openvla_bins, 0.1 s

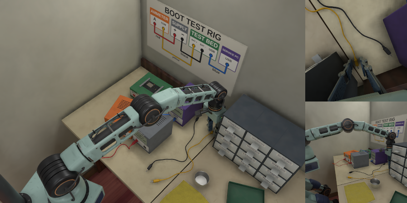R 299 142 1357, 11 66 74, -52 -60 61, 28. Base. Camera 1902, 1 -64 -76

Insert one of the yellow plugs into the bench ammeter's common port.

128 129 129 128 128 128 51 128 128 128
